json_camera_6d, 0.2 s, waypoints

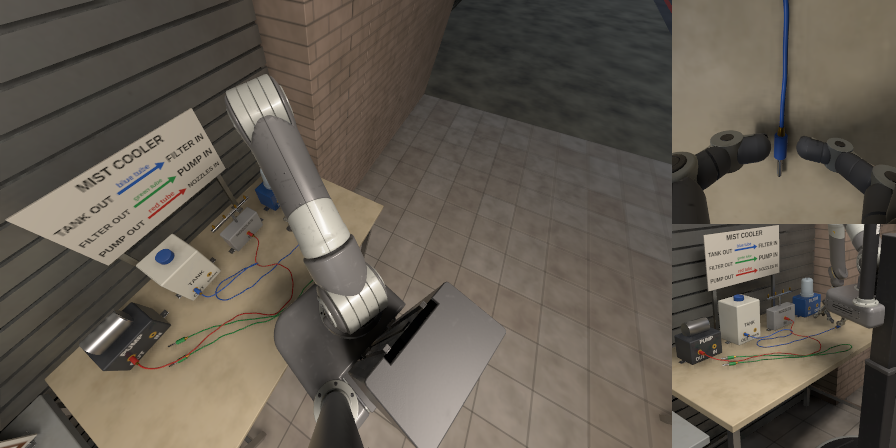R -124 33 1029, 0 54 84, -75 -56 36, 22, tips 0 -24 158, 30 125 157, 0 22 160, -30 124 157. Base. Camera 917, 0 -53 -85
{"arm": {"position": [-0.124, 0.033, 1.029], "rotation": [-0.662, 0.632, -0.403, -0.749, -0.557, 0.358], "gripper": 0.022, "thumb": [0.000, -0.024, 0.158], "index": [0.030, 0.125, 0.157], "middle": [0.000, 0.022, 0.160], "ring": [-0.030, 0.124, 0.157]}, "base": [0.000, 0.000, 0.000]}

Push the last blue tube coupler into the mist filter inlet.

{"arm": {"position": [-0.124, 0.046, 1.048], "rotation": [-0.665, 0.629, -0.401, -0.747, -0.562, 0.357], "gripper": 0.023, "thumb": [0.000, -0.024, 0.158], "index": [0.030, 0.125, 0.157], "middle": [0.000, 0.022, 0.160], "ring": [-0.030, 0.124, 0.157]}, "base": [0.000, 0.000, -0.001]}
